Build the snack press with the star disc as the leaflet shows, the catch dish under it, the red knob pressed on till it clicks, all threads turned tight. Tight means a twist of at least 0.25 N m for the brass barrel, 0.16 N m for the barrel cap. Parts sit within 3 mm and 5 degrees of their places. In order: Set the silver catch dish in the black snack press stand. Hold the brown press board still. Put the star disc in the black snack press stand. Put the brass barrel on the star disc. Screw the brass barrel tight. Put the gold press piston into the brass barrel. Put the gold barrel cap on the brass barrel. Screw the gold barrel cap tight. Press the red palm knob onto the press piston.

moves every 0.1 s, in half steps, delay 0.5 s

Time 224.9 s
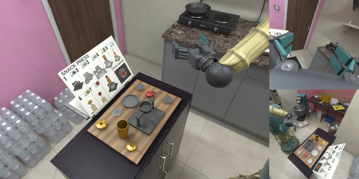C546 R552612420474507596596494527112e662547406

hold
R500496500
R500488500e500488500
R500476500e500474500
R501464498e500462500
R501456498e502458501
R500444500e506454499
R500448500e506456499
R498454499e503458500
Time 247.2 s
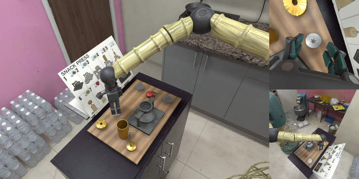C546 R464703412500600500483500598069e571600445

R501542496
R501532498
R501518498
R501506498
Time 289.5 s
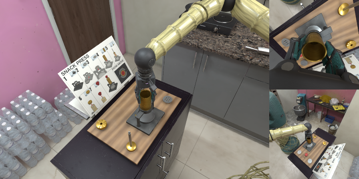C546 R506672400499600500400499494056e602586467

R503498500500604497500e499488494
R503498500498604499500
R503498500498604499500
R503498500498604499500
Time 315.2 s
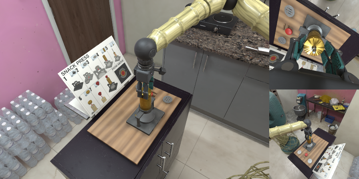C546 R506661400499600501451500413057e604585468

R502502501499604502500
R502502501499604502500e504490498
R502502501499604502500
R503502500500606500500
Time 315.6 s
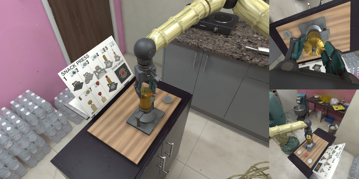C546 R506661400500600501404500472056e604582468

R503502500500604500500
R503500500500604500500e501486496
R504500501500604500500
R506500499500604500500
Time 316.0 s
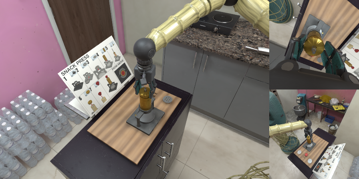C546 R506661400500600500412500548056e604579466

R504500498500604500500
R504500498498604499500
R504500498498606499500e499484492
R505500496498604499500
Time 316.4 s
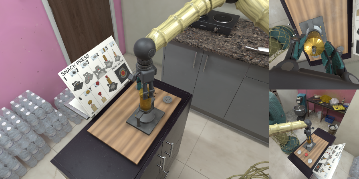C546 R506661400499600500471500596056e604576465

R505500496498602499500
R505500496497604500500
R504500495497606500500
R504500495497606500500e500480490
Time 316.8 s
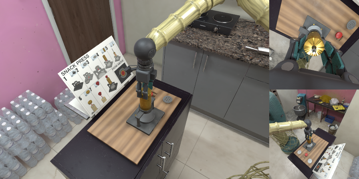C546 R506661400499600501547500588056e604571463

R504500495499604502500
R504500495499574502500
R502500494499532502500
hold
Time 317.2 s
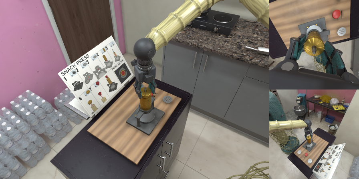C546 R506661401499600501595500530056e604566461

hold
R501502496499500502512
hold
R501500496
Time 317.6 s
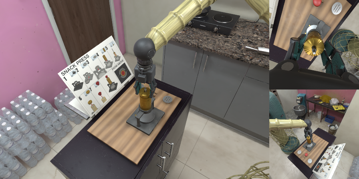C546 R506661401500600500592501461056e603561458

R501498498500498500500
R500498500500486500500
R500498500500446500500
R501500498500410500500
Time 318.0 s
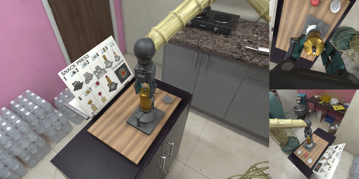C546 R506661400500600500591500458061e603561458

R500502500500396500500
R500500500502396501500e501530516
R498500499502396501500
R501498498500396500500
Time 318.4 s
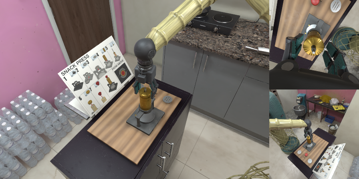C546 R506661400499600500592501462069e603561458

R501498498500396500500
R501500498500396500500
R500500497500396500500e499528512
R500500500500396500500
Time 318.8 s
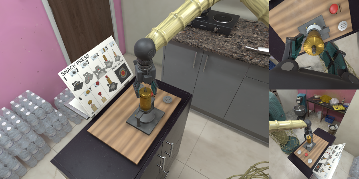C546 R506661400499600500595501532069e604567461

R500500500502396501500
R501500498500396500500
R501500498500396500500
R498498499500396500500
